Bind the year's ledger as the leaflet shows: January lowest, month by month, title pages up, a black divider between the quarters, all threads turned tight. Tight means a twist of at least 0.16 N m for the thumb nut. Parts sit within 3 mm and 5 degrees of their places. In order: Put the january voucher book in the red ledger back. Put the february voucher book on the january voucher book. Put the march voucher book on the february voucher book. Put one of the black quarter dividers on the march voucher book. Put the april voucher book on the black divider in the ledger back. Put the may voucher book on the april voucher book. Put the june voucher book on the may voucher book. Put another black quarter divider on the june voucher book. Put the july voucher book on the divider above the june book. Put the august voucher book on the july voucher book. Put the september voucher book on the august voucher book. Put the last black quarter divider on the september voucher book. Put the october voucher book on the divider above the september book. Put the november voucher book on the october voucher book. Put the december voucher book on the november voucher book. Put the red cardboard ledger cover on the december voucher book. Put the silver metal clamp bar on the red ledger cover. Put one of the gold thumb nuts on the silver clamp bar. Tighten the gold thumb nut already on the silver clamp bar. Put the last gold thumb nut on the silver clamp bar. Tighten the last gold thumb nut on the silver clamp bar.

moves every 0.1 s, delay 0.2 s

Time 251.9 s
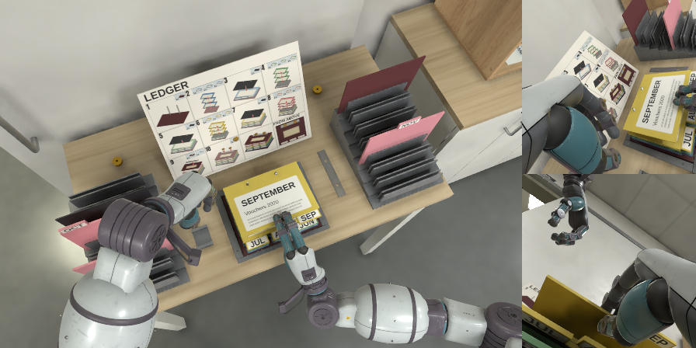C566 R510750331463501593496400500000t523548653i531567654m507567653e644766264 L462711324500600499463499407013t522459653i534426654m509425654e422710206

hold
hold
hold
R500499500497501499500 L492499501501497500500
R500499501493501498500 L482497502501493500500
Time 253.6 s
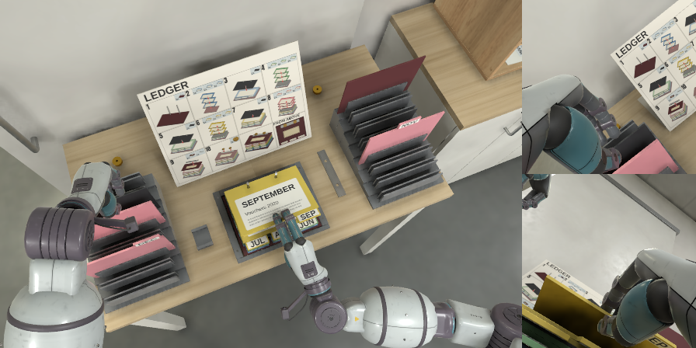C566 R509751332465526590488404523000t523548653i531567653m507567653e647766264 L412709330499600506528506404013t522459653i534426654m509425654e416705198

L487506502501495501500
hold
hold
hold
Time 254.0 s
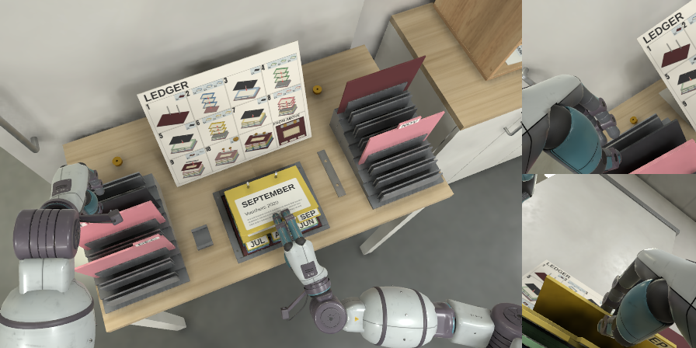C566 R509751332465526590488404523000t523548653i531567653m507567653e647766263 L405712331498600507537507407013t522459653i534426654m509425654e416706198

Rt499504498i499496498m499499499 L500508499
R500500499t500501500i500499500m500499500 L500516498
R500500498t500501500i500501500m501500500 L500520499
R501500496t500501500m501501500 L500517500
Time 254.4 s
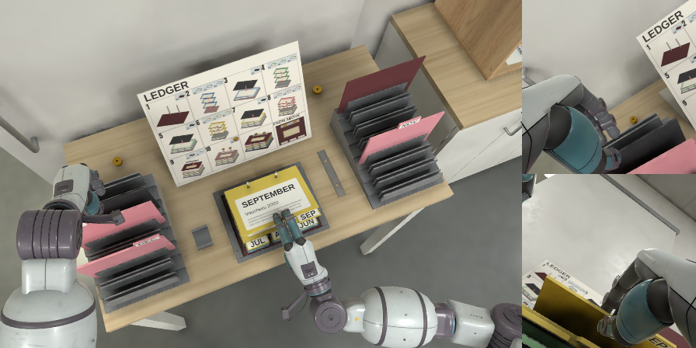C566 R509751332465526590488404523001t522545654i530567653m507567653e647766263 L405715330497600507536507407013t522459653i534426654m509425654e415707197

R504500489i500501500m500501500e505500499 L500514500
R507499482t500501499i500501500m499501500e509501497 L500512500
R509499479t500498499i500503500m499503500e510502494 L500508499
R508499481t500495499i501505500m500505500e509503493
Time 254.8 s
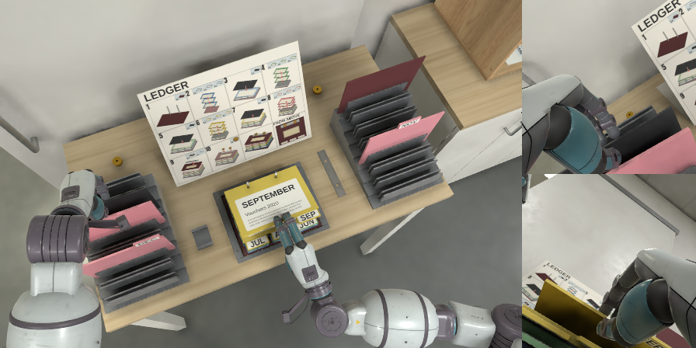C566 R511751327465526590488404523003t522545654i531569654m507568654e649766263 L405722330497600507536507407013t522459653i534426654m509425654e415711195

R505500488i502505501m501505501
Rt499497500m502503501
Rt499500500i502501501m502502501
Rm501501500
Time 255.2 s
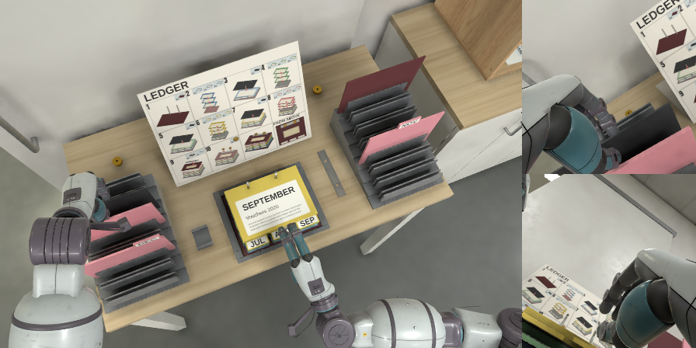C566 R513751322465526590488404523013t522540653i532574654m508573654e651767261 L405723330497600507536507407013t522459653i534426654m509425654e415711195

Ri501500500 Lt501491499i496512497m497509498
Lt501488499
hold
Lt501491498i498506498
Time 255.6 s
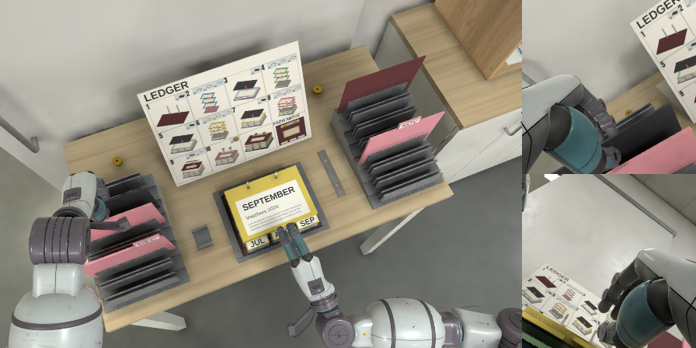C566 R513751322465526590488404523013t521541653i534574655m509574654e651767261 L405723330497600507536507407004t522455653i532431653m507430653e415711195

Lt501486497i498510497m500503499
Lt502482495i499513496m501505499
Lt503479493i500514495m501506498
Lt504476490i500518492m501508497
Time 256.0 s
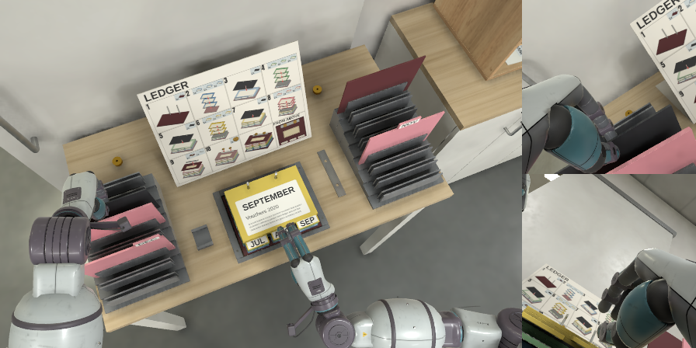C566 R513751322465526590488404523013t521541653i534574655m509574654e651767261 L405722330497600507536507407000t522452653i529434653m506433653e415711195

Lt504474488i500517492m500509495
hold
hold
hold
R504494501496500499500 L500489500
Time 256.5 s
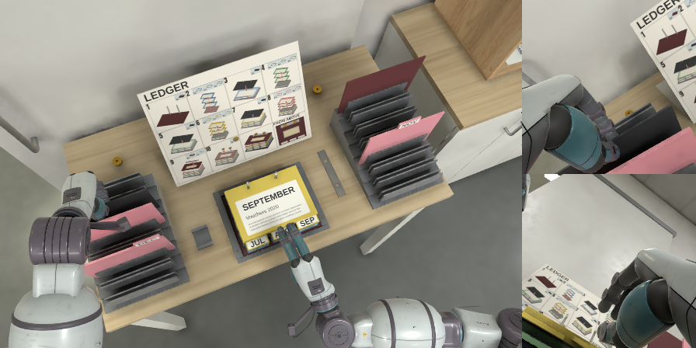C566 R513751322465526590488404523013t521541653i534574655m509574654e651767261 L405722330497600507536507407000t522452653i531435653m506434653e415711195

R508487502492501498500 L501476501
R514478504487501496500e511486509 L505459502
R518474504484501495500e513480514 L513455504
R521470504482501494500e512476517 L530466511
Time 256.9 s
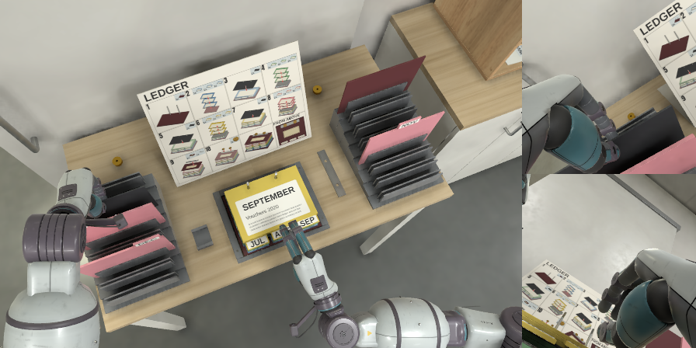C566 R515748323466534588486406531013t521541653i534574655m509574654e652766261 L405716330498600507537507407000t522452653i531435653m506434653e415709196

R520471504481501493500e509475518 L546486518e512492522
R520470505481501493500e506473520 L554498522t499492498i498505497m501501499e515498524
R519470506481501494500e504471521 L554499521t500488497e516499525
R519472507481501493500e504469521 L555500520t500485495i498506496m501501498e519501526
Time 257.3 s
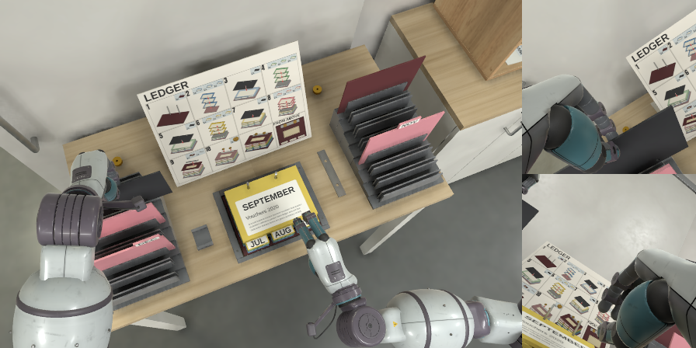C566 R525736324472560575478420556013t521541653i534574655m509574654e658754270 L421705337497600507537507407000t522452653i530434653m506434653e420703206

R519472508482499492500e504466521 L555499520t501482494i499509495m500504497e521500526
R518474511482497492500e507464519 L556500520t502481492i500514493m500506496e521500526
R517477514483495492500 L556501518502500500500t502479491i501516493m499509496e520502524
R515478517484493491500 L555502509507500502500e513509513
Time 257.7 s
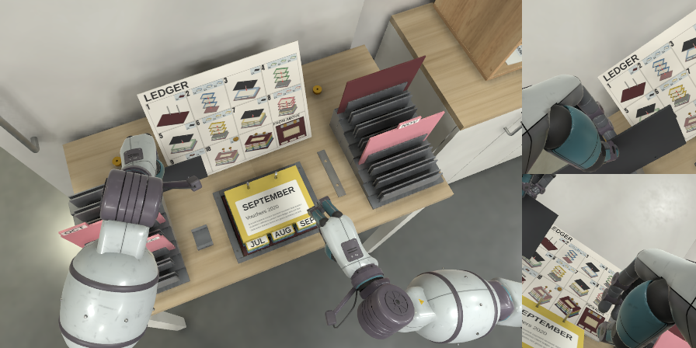C566 R532725327479580557470440574013t521541653i534574655m509574654e660741278 L444705345497600507537507407000t521450653i528433652m506432653e428703217

R514482518485490491500 L552505497511500504500e504519499
R511484520486488492500 L543506485515501506500t499494498i500508498m502503500e494524486
R510487521488486492500 L534507477517501506500t500490497i500510498m503504500e489526478
R508490522490485492500 L529509474518500506500t501487496m502505500e488528474
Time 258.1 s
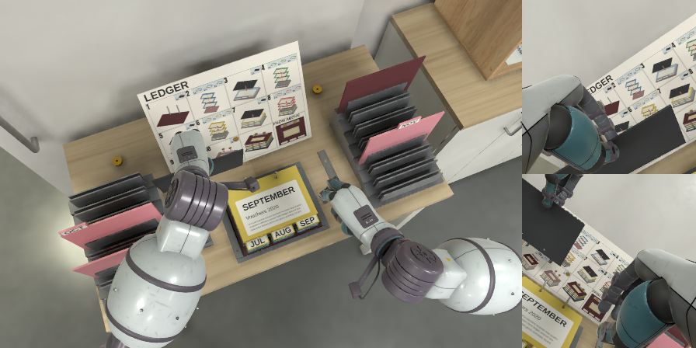C566 R539718333484592536453461579013t521541653i534574655m509574654e664727283 L465706347491597521536522409000t521452653i530434652m505433653e430709219

R507493524491484493500 L527509475519500506500t502482494i499513496m501507498e490527475
R506496525491484494500 L528511476518500507500t502478492i499514493m500508496
R506495525491484494500 L528513477518500507500t503474490i499511494m499508494
R506494525491484493500 L527514478518500507500
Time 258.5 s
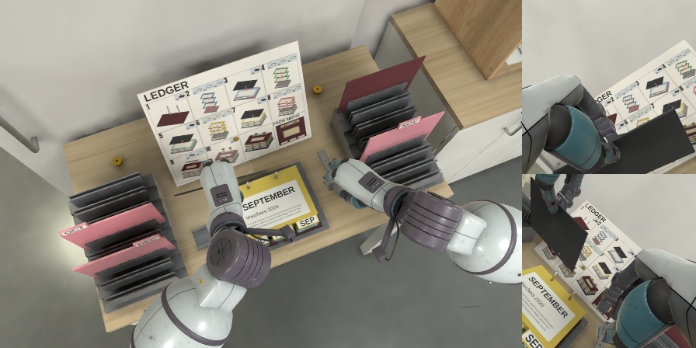C566 R541715341488597522435475572013t521541653i534574655m509574654e666720285 L475709338483589543533546417000t522453653i530436654m507434654e427718211

R506495524492484493500 L525517479518500507500
R505495524492484493500 L525519481518500507500t500492497i499505497m499501499e504531482
R504495523492485494500 L525521483518500507500t500488496i500507496m500502499e506531483
R504496519494488495500 L524523485519500507500t501485494i500510495m500503498e509533484
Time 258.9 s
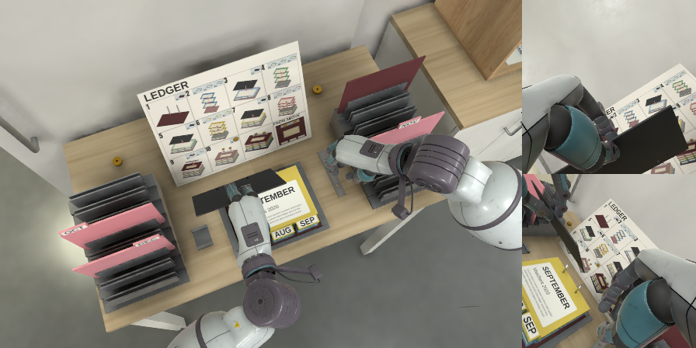C566 R544713350494599508418490557013t521541653i534574655m509574654e662713289 L486714330475573564527568432000t522452653i530434653m506434653e427730203

R503498512496492496500 L523527486518500507500t502482492i500514493m501505497e512536484
R502498506498496498500 L523529488518500507500t503479492i499516493m501507497e515536484
L522529489519500507500t503476491m502508496e517534485
L522532490519500507500e518532487
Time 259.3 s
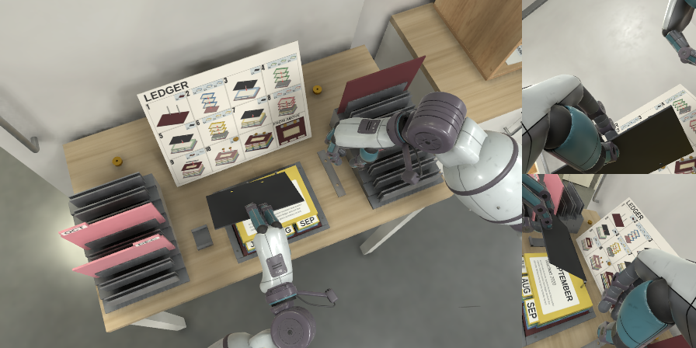C566 R546711357500600500410500543013t521541653i534574655m509574654e654708293 L497724324469549582518587455000t521452652i530434652m506432653e432747195

L521534491519499508500e519530490
L521533493519499508500e520527493
L520532493518500507500e519523496
L517526494514500506500e516516499
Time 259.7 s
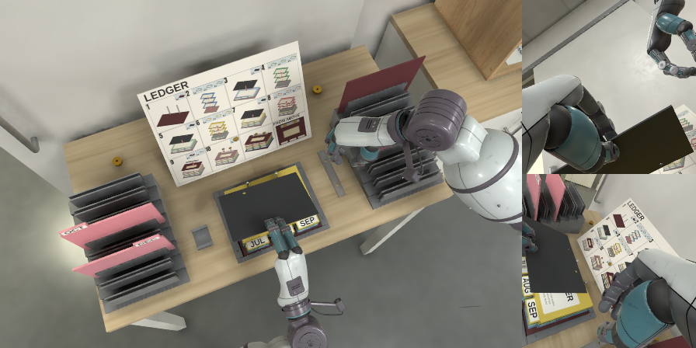C566 R546711356500600500410500543013t521541653i534574655m509574654e654708293 L505734321465525590509597477000t522451653i530434653m508433653e437757191

L512519496510500504500
L505509499506500502500
R500501500 L501505500
hold
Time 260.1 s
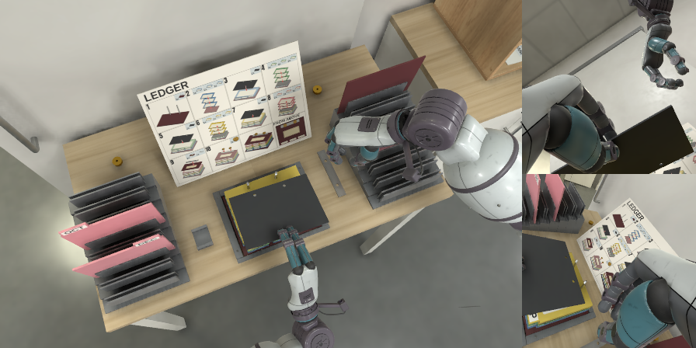C566 R546711357500600500410500543013t521541653i534574655m509574654e654708293 L512743318464505593502600495000t522451653i530434653m508433653e445764190

hold
hold
hold
L498501506500499500500
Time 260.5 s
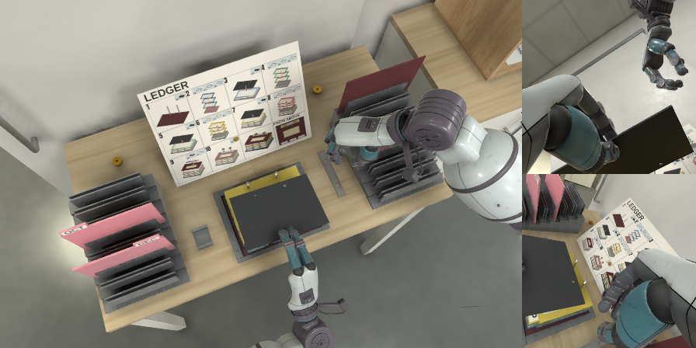C566 R546711357500600500410500543013t521541653i534574655m509574654e654708293 L512743319464505593502600495000t522451653i530434653m508433653e445764190

L495502512501498500500
L493503519503498500500
L492504522504498499500e508499514
L494503520
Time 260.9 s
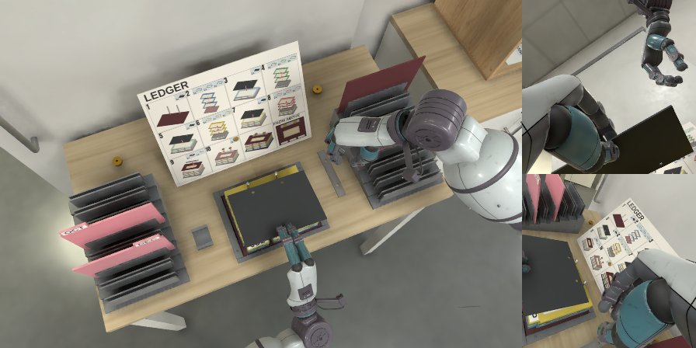C566 R546711357500600500410500543013t521541653i534574655m509574654e654708293 L510743323462503593502600497000t522451653i530434653m508433653e447765192

L495502515502499499500
L498504507
L499507502
L500509500
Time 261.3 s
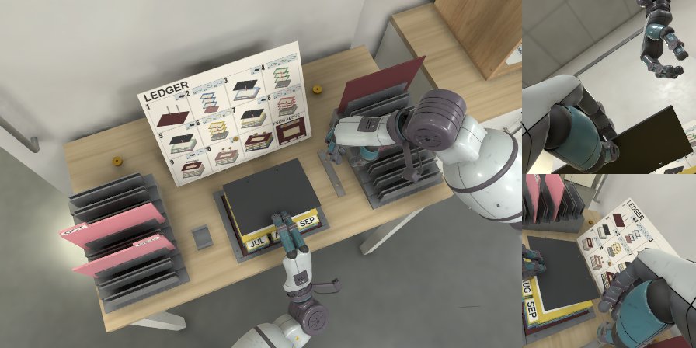C566 R546711357500600500410500543013t521541653i534574655m509574654e654708293 L507744329461501592503600501000t522451653i530434653m508433653e449765196

L500510500
L500510500
L500510500
L500509500
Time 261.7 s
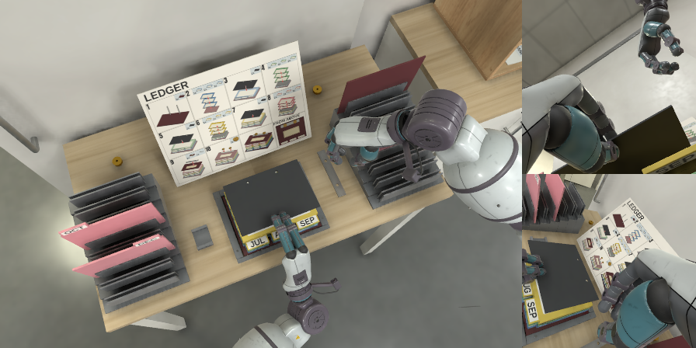C566 R546711357500600500410500543013t521541653i534574655m509574654e654708293 L508749329461501592503600501000t522451653i530434653m508433653e450766196

L500509500
hold
hold
hold
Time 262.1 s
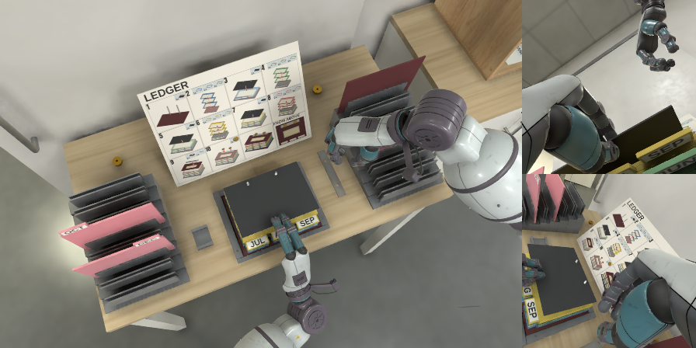C566 R546711357500600500410500543013t521541653i534574655m509574654e654708293 L507752329461501592503600501000t522451653i530434653m508433653e451767195

L500500499498500499500
L500500500495500498500e496497499
L500499500491500497500
L500498501489500496500
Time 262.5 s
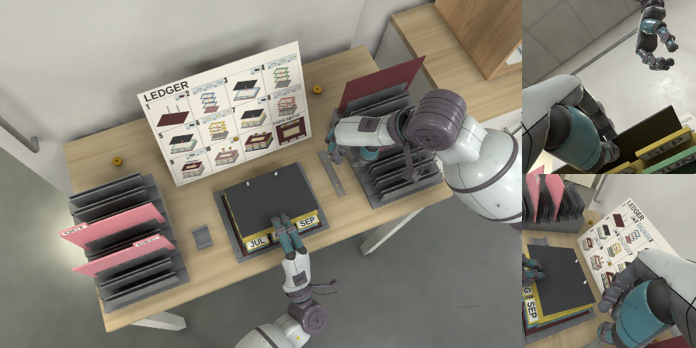C566 R546711357500600500410500543013t521541653i534574655m509574654e654708293 L508752329461503592505600499000t522451653i530434653m508433653e451767195

L500500500488500495500
L500499500488500496500
L501499500490501497500
L501499500493501498500
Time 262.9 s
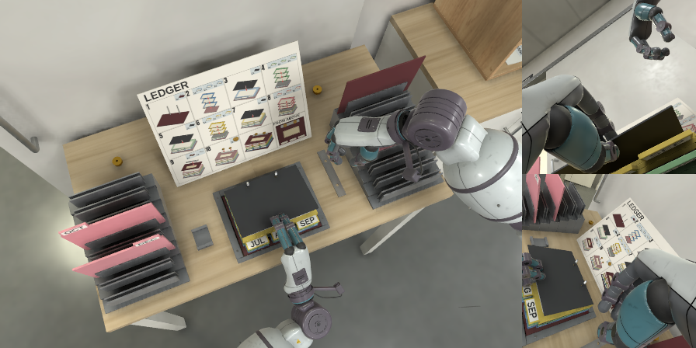C566 R546711357500600500410500543013t521541653i534574655m509574654e654708293 L507753330461520590511598483000t522451653i530434653m508433653e450767194

hold
L501500499499500499500
hold
hold
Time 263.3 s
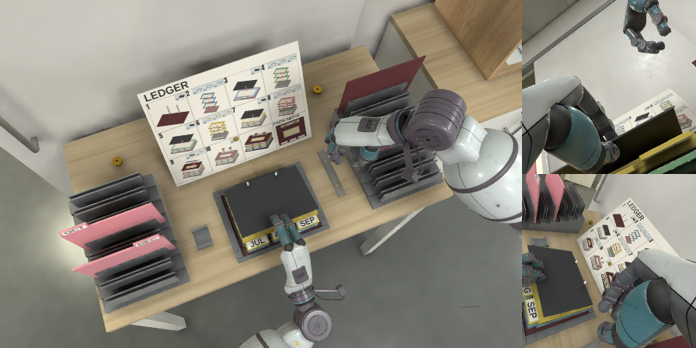C566 R546711357500600500410500543013t521541653i534574655m509574654e654708293 L507753330463528588513596475000t522451653i530434652m508433653e449766193

Lt499497499i500503499m499501500
Lt500499500i500501500
L501499498t500499500i500499500m500499500
L501499496t500499500
L503499490t500499499e497500497
L505499483t500500499i500499500m500499500e496500493
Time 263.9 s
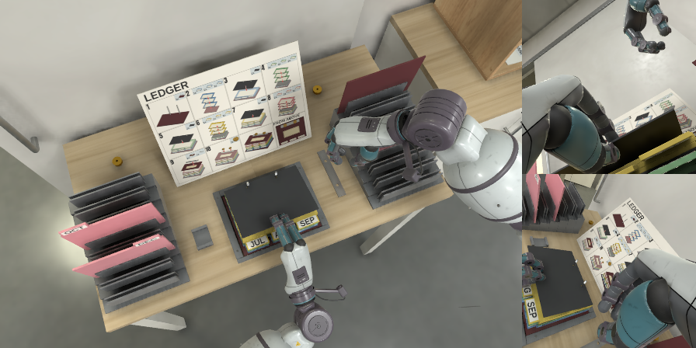C566 R546711357500600500410500543013t521541653i534574655m509574654e654708293 L508753329463528588513596475001t521454654i530434653m507432653e449766193

L502494479497500499500t501502499i500497500m500497500e492499490
L495487479494500497500e488496488
L481477487489499495500t500504500i501497500m501497500e481487492
L470469496485499494500i502497501m501497501e475478497
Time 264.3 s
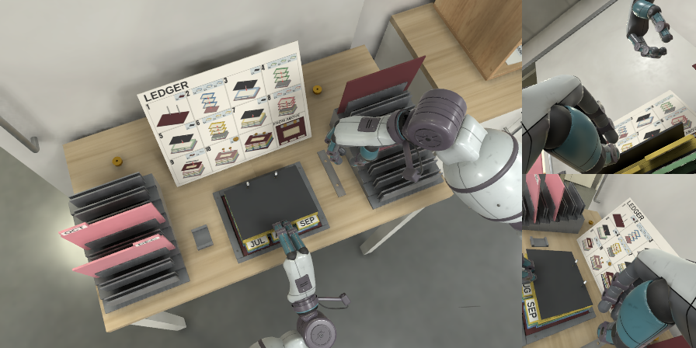C566 R546711357500600500410500543013t521541653i534574655m509574654e654708293 L509752323463530588514595473002t521454653i530432653m507431653e447766190

L464464500483499494500i503497501e472471501
L464465500482500493500t500501500i503497501m501498501e473468503
L464464500482500493500i502498501e474465505
L465465500482499493500i501498501e476463507
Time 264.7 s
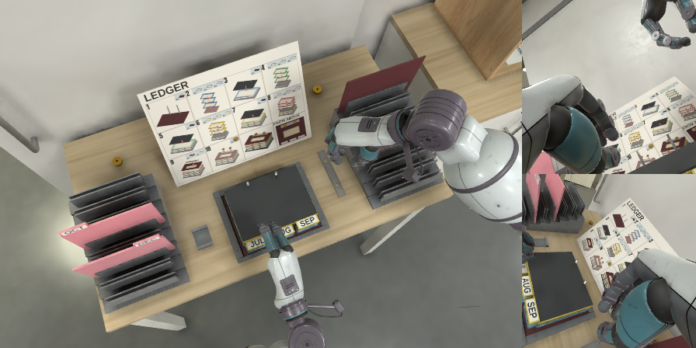C566 R546711357500600500410500543013t521541653i534574655m509574654e654708293 L499742320465549580522587456010t521458653i532428653m508427654e438759188

L463466501483499493500e477462506
L461467502483500493500m500499500e477460504
L457469502482500493500e478461502
L453470503482500493500e480461501
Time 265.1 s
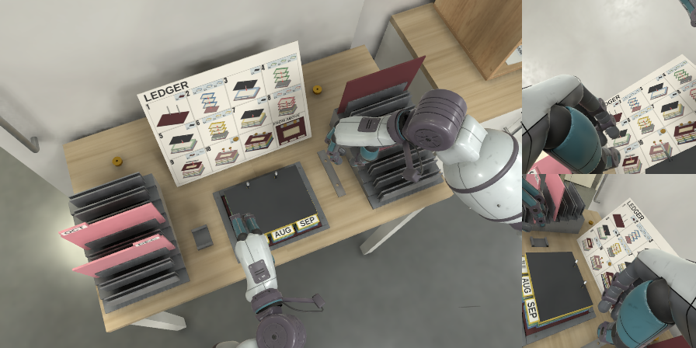C566 R546711357500600500410500543013t521541653i534574655m509574654e654708293 L482727319472572563531569435012t522458653i534425655m509426654e425740190

L450473504483501493500e481463497
L449477505485501494500e483466496
L447481505486501494500
L446485506487502495500
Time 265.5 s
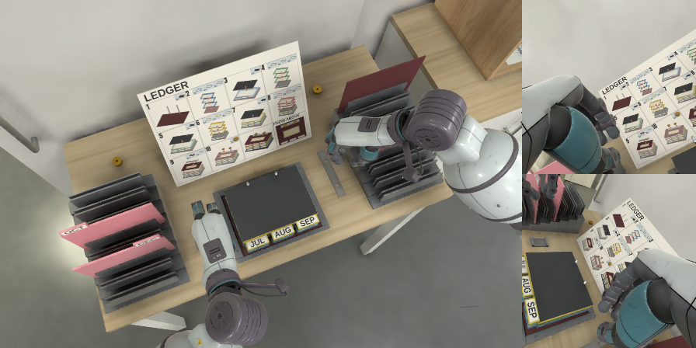C566 R546711357500600500410500543013t521541653i534574655m509574654e654708293 L462716320480588543537548420012t522458653i534425655m509425654e417724190

L445487507488502495500
L445490508489502495500
L444491508490502496500e495480501
L444493507490502496500e496480502
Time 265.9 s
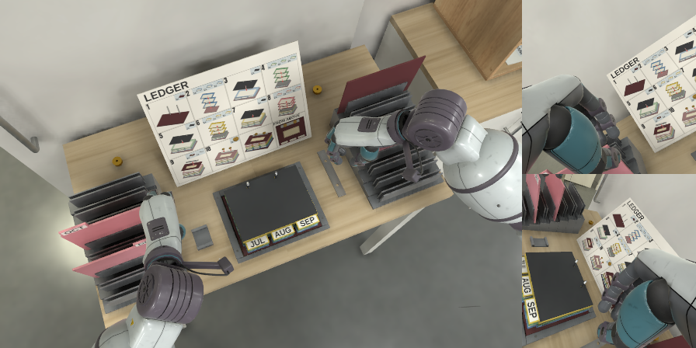C566 R546711357500600500410500543013t521541653i534574655m509574654e654708293 L440710321488596527537529412012t522458653i534425655m509425654e413715189

L445497505492501496500e497484502
L449502503493501497500e498489501
L460506500
L473506498499500500500
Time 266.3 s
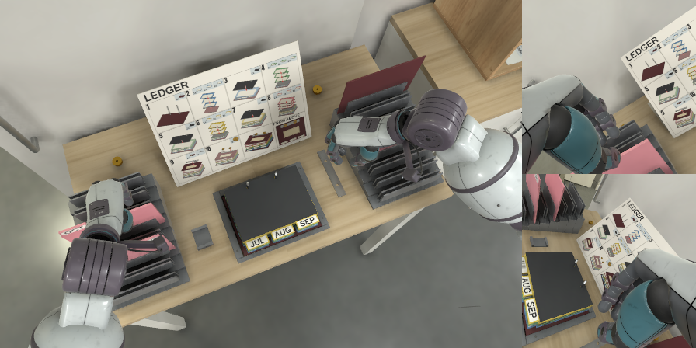C566 R546711357500600500410500543013t521541653i534574655m509574654e654708293 L418708323495599514536515408012t522458653i534425655m509425654e412709190

L487506497
hold
hold
hold
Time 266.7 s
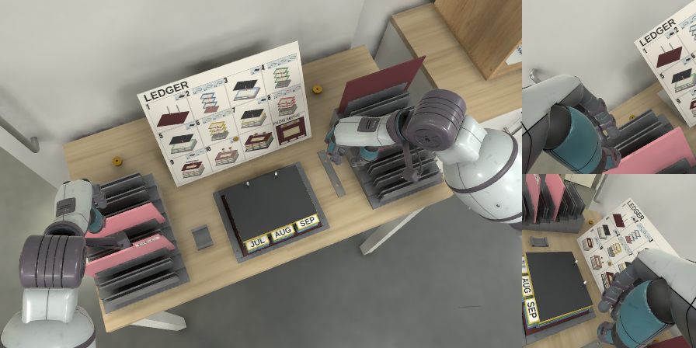C566 R546711357500600500410500543013t521541653i534574655m509574654e654708293 L408710322496599511536512408012t522458653i534425655m509425654e412708188

L500509500
L500518500
L500524500
L499524500
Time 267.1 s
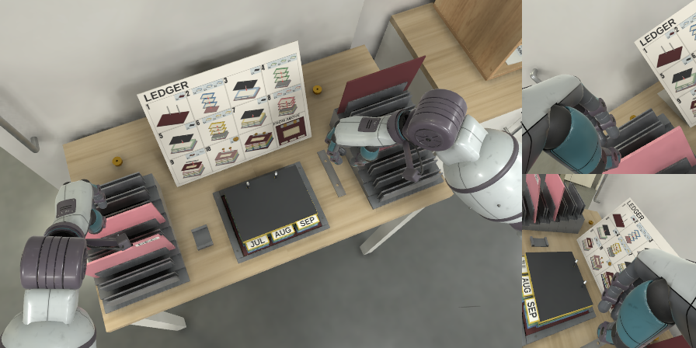C566 R546711357500600500410500543013t521541653i534574655m509574654e654708293 L408713322496599512536512408012t522458653i534425655m509425654e411710187

L500522500
L500517500
L501513500
L500511500
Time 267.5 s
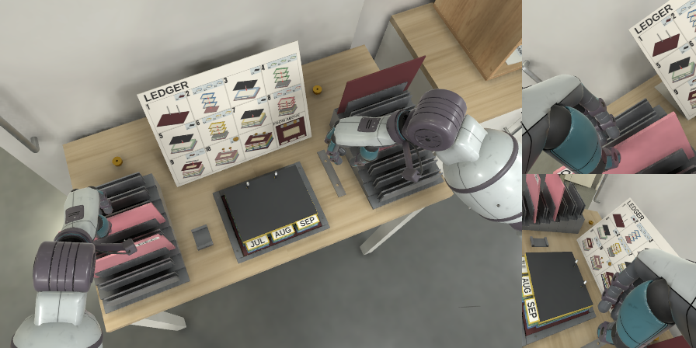C566 R546711357500600500410500543013t521541653i534574655m509574654e654708293 L408721322496599512536512408012t522458653i534425655m509425654e412714185

L500508500
hold
hold
hold
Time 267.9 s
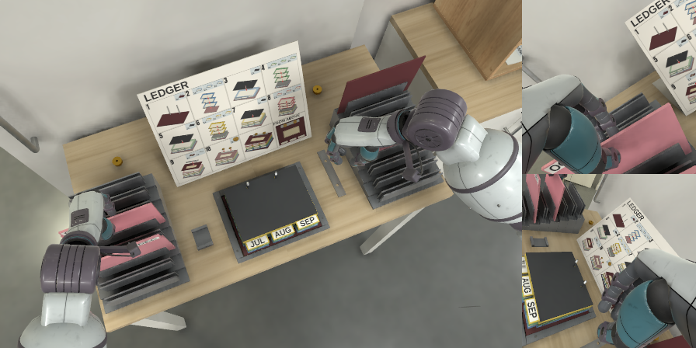C566 R546711357500600500410500543013t521541653i534574655m509574654e654708293 L408726322496599512536512408012t522458653i534425655m509425654e412716184

Lt501489499i496512497m497509498
hold
Lt501491499
Lt501490498i499510496m499505499
Lt502485496i499515494m500507498
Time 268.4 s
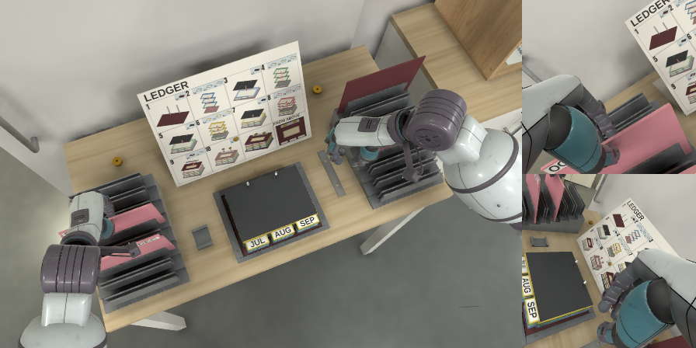C566 R546711357500600500410500543013t521541653i534574655m509574654e654708293 L408726322496599512536512408001t522453653i530432653m506431653e412716184

Lt503480494i499516493m500509497
Lt504476491i499517492m501511496
Lt505471488i500517492m501511495
Lt505469486m502512493
hold
L500500500500500499500
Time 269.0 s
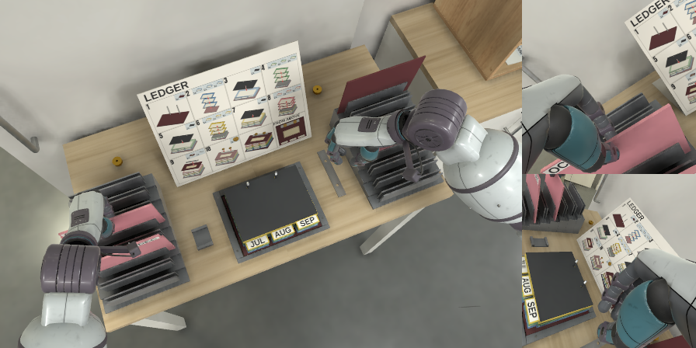C566 R546711357500600500410500543013t521541653i534574655m509574654e654708293 L408726322495599511536512408000t522453653i531433653m506433654e412716184

hold
hold
L500489500
L501476501e498487504
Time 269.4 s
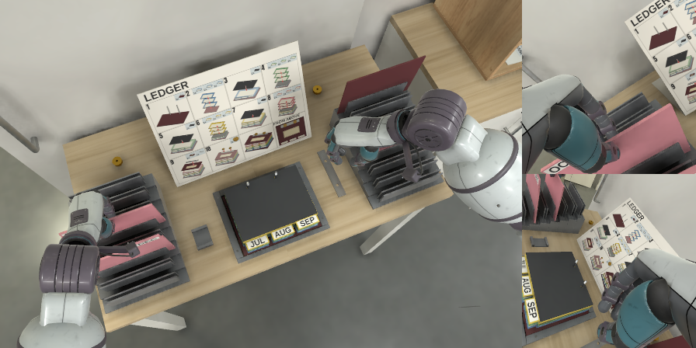C566 R546711357500600500410500543013t521541653i534574655m509574654e654708293 L408726322496599511536512408000t523453653i531433653m508433653e412716184

L505461502
L511455504
L528466510
L544484516
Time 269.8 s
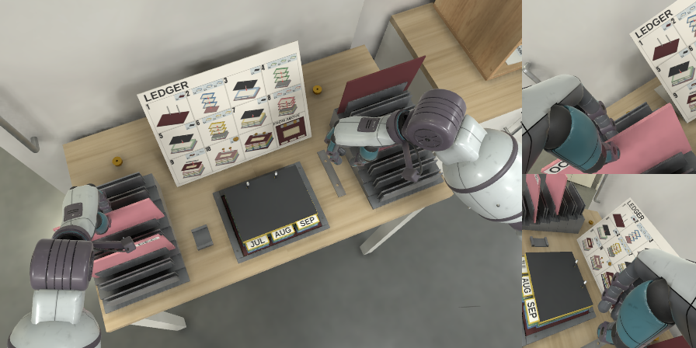C566 R546711357500600500410500543013t521541653i534574655m509574654e654708293 L410712323497599512536512408000t523453653i531433653m508433653e412709188

L554498521
L554499522e516500530
L554500521e516499528
L554499520
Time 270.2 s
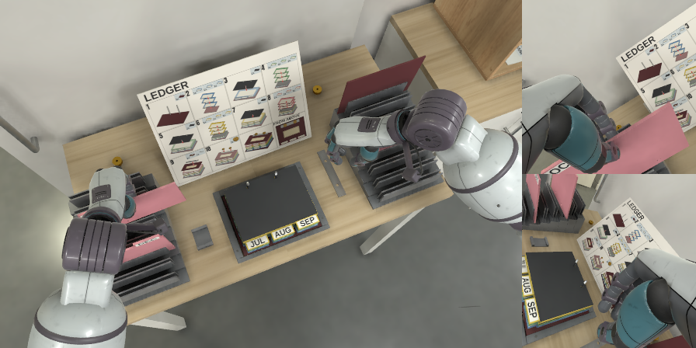C566 R546711357500600500410500543013t521541653i534574655m509574654e654708293 L430708331496599511536512408000t523453653i531433653m508433653e417709200

L555500519
L554499518502500501500
L554502511506501502500e515507517
L552504502510501504500e508512506
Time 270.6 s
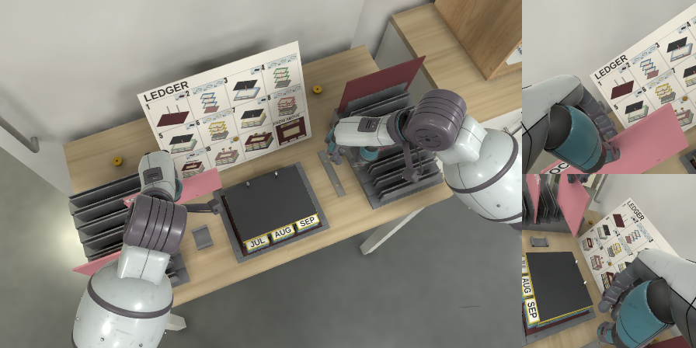C566 R546711357500600500410500543013t521541653i534574655m509574654e654708293 L452708339496599512536513408000t523453653i531433653m508433653e425709212

L543504491514501506500
L534506483517500506500
L527506479518501506500
L527508479518501506500
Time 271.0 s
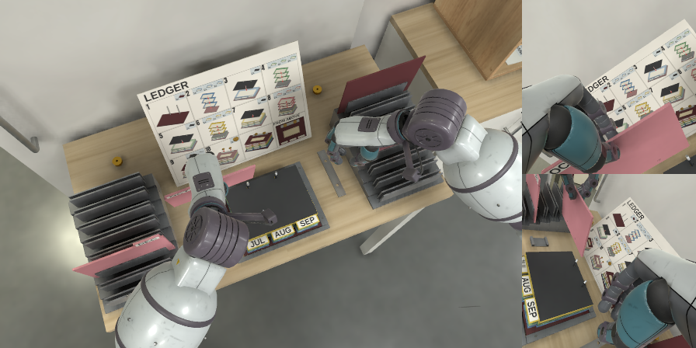C566 R546711357500600500410500543013t521541653i534574655m509574654e654708293 L469710339489596527534529411000t523453653i531433653m508433653e427714213

L526509481518501507500e496524480
L526511482518501507500e499524482
L526512483518501507500e501526483
L525515483518501507500e505529484
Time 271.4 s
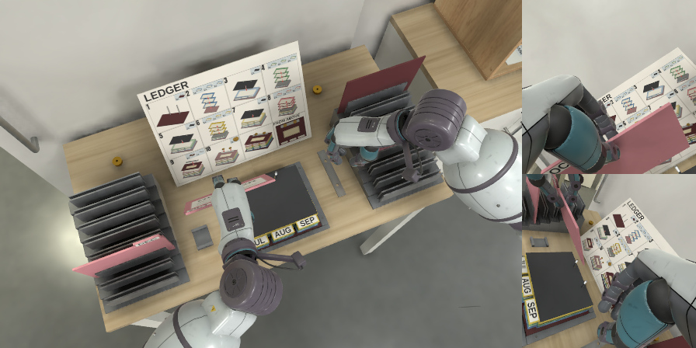C566 R546711357500600500410500543013t521541653i534574655m509574654e654708293 L481712331480582554528557423000t523453653i531433653m508433653e425727203

L524518485518500507500e507531484
L523520487518500507500
L523522489518500507500
L523525490518501508500
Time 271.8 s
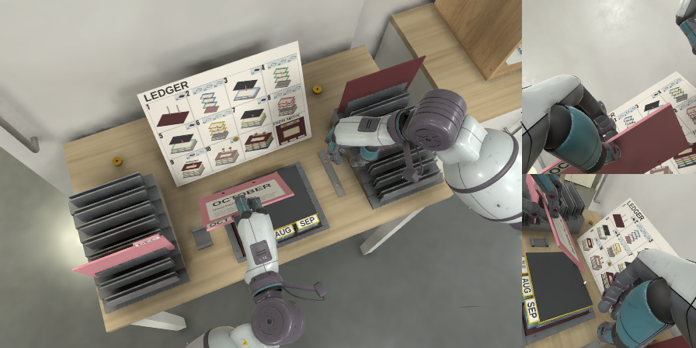C566 R546711357500600500410500543013t521541653i534574655m509574654e654708293 L490717326474566570522575438000t523453653i531433653m508434653e427736198

L522527491518501508500e514533485
L521529492518500507500e515531487
L520530493518500507500e518530489
L521531495518500508500e519528490
